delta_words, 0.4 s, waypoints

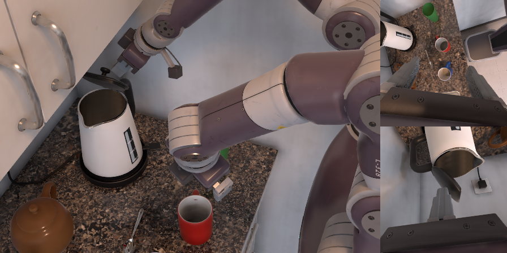R -189 804 950, -59 77 23, -36 0 -93, 0. L -6 724 583, 3 90 43, 66 31 -68, 94. Camera 2020, -2 72 69, 100 3 0

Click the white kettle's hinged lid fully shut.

R left 19 down 38 near 48 tipnear 1 ccw 5 tipright 2 L left 1 away 1
